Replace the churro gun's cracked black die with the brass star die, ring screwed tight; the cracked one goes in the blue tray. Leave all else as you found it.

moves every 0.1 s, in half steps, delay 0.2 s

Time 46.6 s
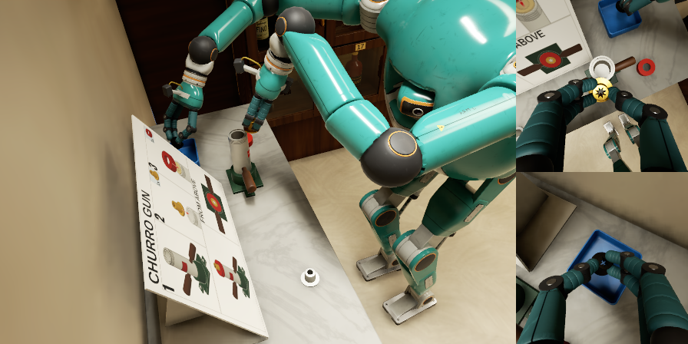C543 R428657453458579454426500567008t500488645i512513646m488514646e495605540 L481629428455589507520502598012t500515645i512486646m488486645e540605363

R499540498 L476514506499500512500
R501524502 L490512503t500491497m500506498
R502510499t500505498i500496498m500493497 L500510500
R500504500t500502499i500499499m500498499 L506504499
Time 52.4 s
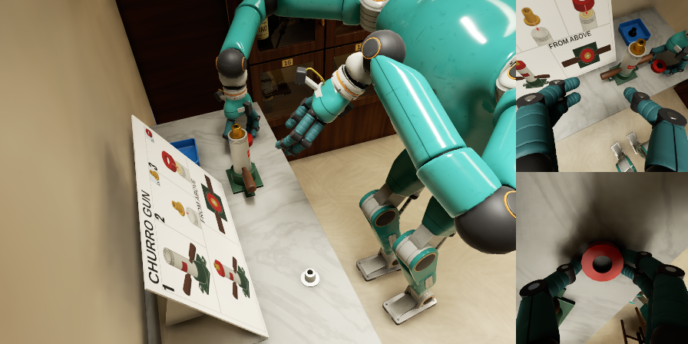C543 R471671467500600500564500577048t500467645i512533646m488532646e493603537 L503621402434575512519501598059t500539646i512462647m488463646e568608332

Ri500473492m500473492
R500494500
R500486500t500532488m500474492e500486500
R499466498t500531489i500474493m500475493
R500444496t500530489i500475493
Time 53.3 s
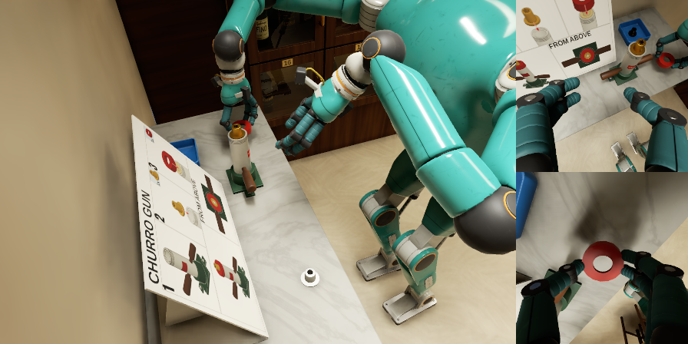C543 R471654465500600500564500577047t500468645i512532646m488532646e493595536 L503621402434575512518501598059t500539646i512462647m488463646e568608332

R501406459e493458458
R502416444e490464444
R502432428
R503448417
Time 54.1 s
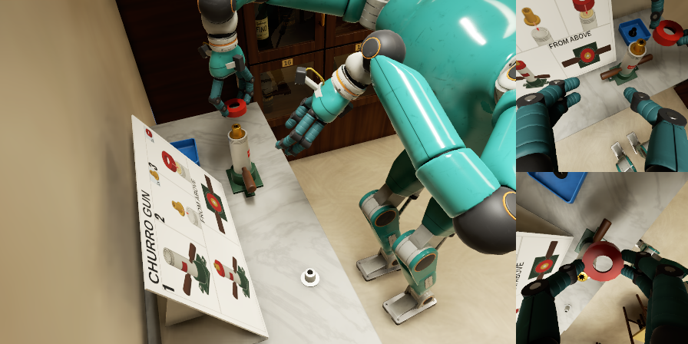C543 R472625438501600500563499577047t500468645i512532646m488532646e491583508 L503621402434575512518501598059t500539646i512462647m488463646e567608332

R500518470
R501520488
R500520500
R500510500
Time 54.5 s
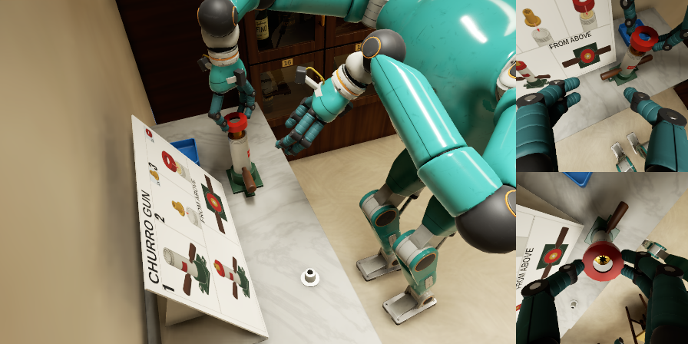C543 R473629429500600500563499577047t500468645i512532646m488532646e491584500 L503621402434575512519501598059t500539646i512462647m488463646e568608332

hold
hold
hold
R500500500
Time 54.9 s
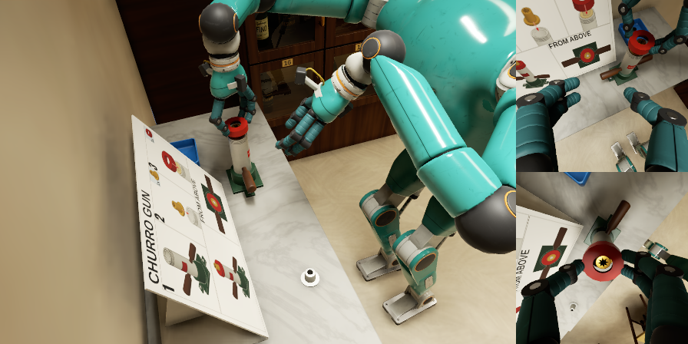C543 R473630429500600500563500577047t500468645i512532646m488532646e491585500 L503621402434575512519501598059t500539646i512462647m488463646e568608332

R502504499
R502506499
R500508500
R500508500
R500510500
R500510500
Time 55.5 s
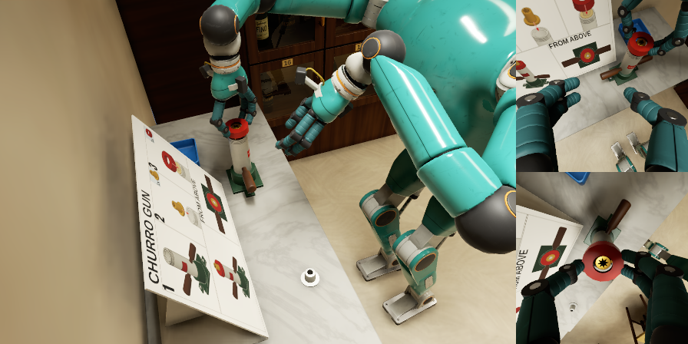C543 R473631429500600500563500577047t500468645i512532646m488532646e490586501 L503621402434575512519501598059t500539646i512462647m488463646e568608332

R500508500
R500508500
R500510500
R500508500
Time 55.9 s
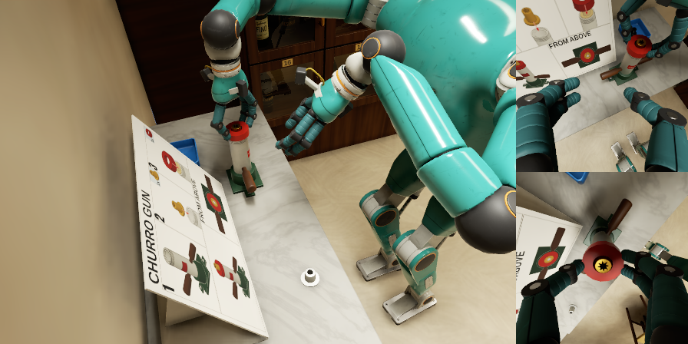C543 R473633429500600500563500577047t500468645i512532646m488532646e490587501 L503621402434575512519501598059t500539646i512462647m488463646e568608332

R500500500
hold
hold
hold
hold
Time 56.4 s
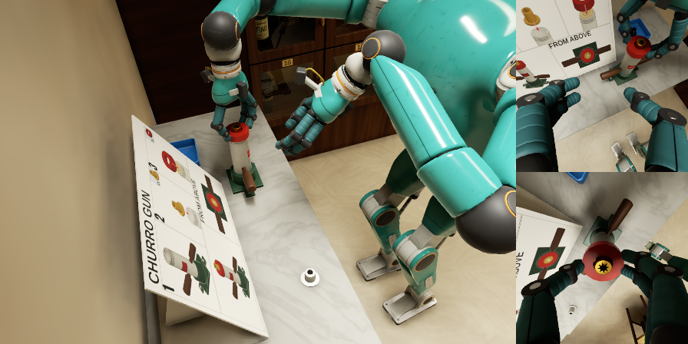C543 R473634429500600500563500577047t500468645i512533646m488532646e490587501 L503621402434575512519501598059t500539646i512462647m488463646e568608332

hold
R501502502500522500500
R501504502500548500500
R501504502500574500500
R501504502502594499500e502490499
R501504502502602499500
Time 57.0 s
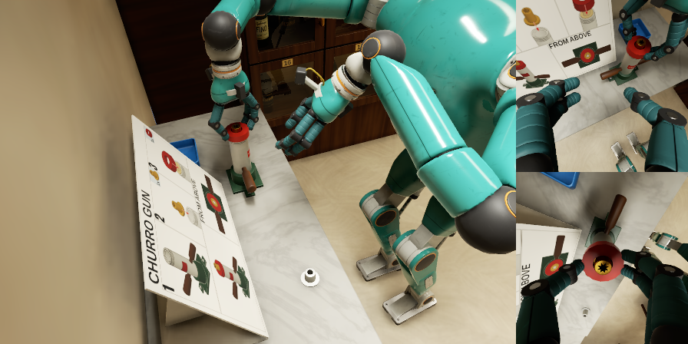C543 R473634429499600499585501552047t500468645i512532646m488532646e490587501 L503621402434575512519501598059t500539646i512462647m488463646e568608332

R501502502500604500500
R502502504500606500500
R504504503502606499500e502492499
R504504503502604499500
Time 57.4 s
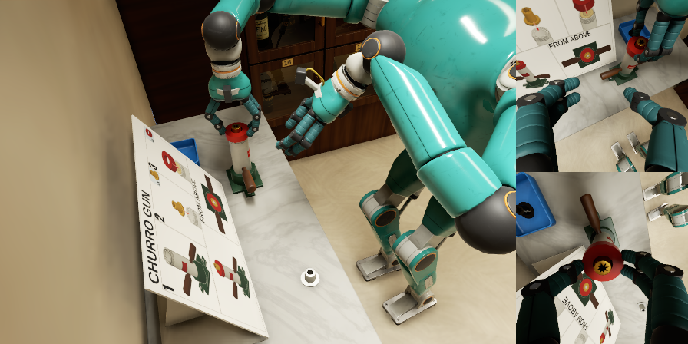C543 R473634430499600499597500477047t500468645i512532646m488532646e490586502 L503621402434575512519501598059t500539646i512462647m488463646e568608332

R504504503500604500500
R504504503500604500500t500528491m500477493e502492504
R504504503500604500500
R505504502500604500500e502490499
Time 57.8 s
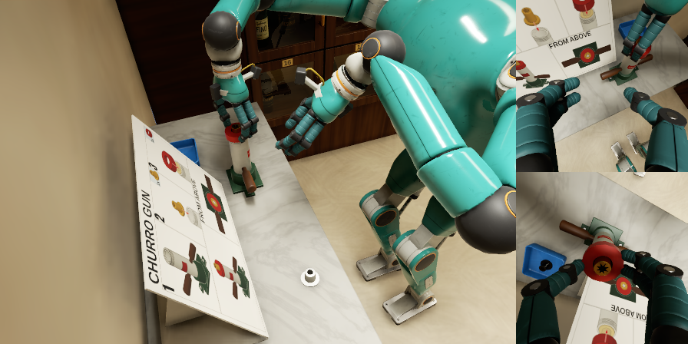C543 R473634430499600500552500415047t500468645i512532646m488532646e491583502 L503621402434575512518501598059t500539646i512462647m488463646e568608332

R505504502500604500500
R504504500499606498500
R504504500499604498500e502490499
R504504500500604500500
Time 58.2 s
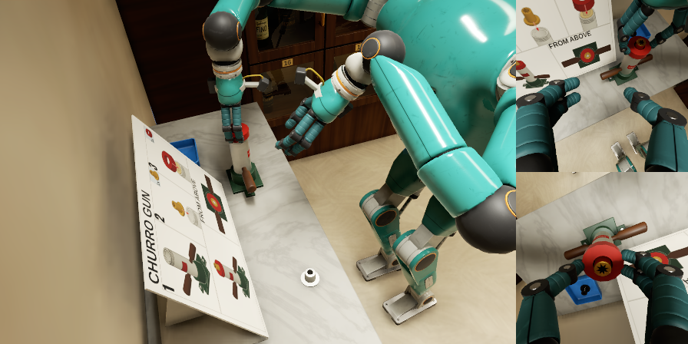C543 R473634430499600500485500401047t500468645i512532646m488532646e491582502 L503621402434575512519501598059t500539646i512462647m488463646e568607332

R504504500500604500500
R504504500500604500500e502488499
R504504498501604502500
R504504498501604502500
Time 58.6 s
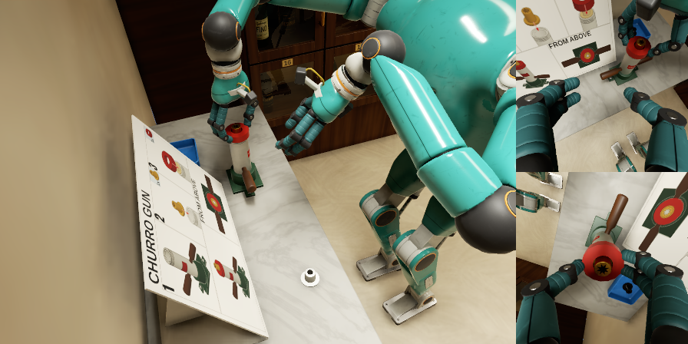C543 R473634430500600500414500449047t500468645i512533646m488532646e492579502 L503621402434575512519501598059t500539646i512462647m488463646e568607332

R504504498498604501500e504488500
R502504499498604501500
R502504499501604502500
R502504499501604502500e504486495
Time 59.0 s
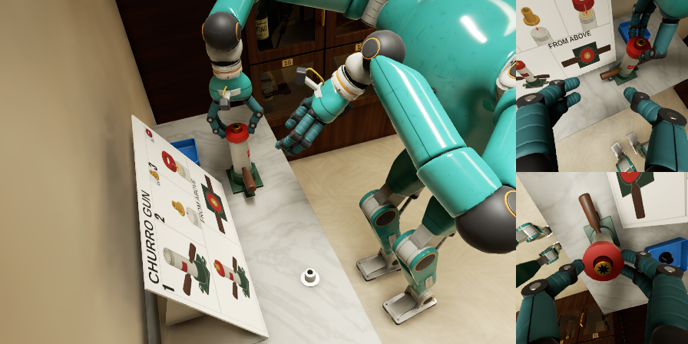C543 R473634430500600500401500516047t500468645i512533647m488532646e493577501 L503621402435575512519501598059t500539646i512462647m488463646e568608332

R502504499501602502500
R500504500501584502500
R500504500501560502500e504488495
R500504500502532499500
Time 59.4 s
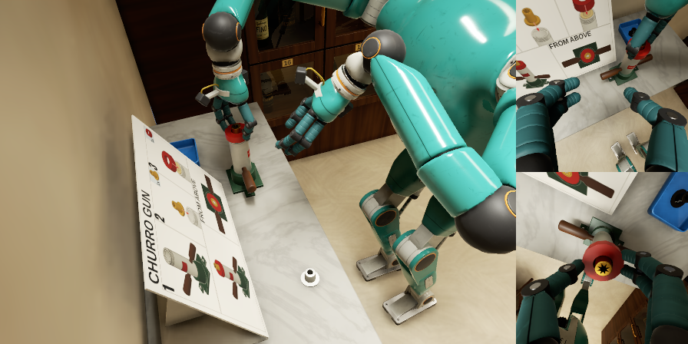C543 R473634429500600499439500579047t500468645i512533647m488532646e493575501 L503621402434575512518501598059t500539646i512462647m488463646e568608332

hold
hold
R500504500501500502500
hold
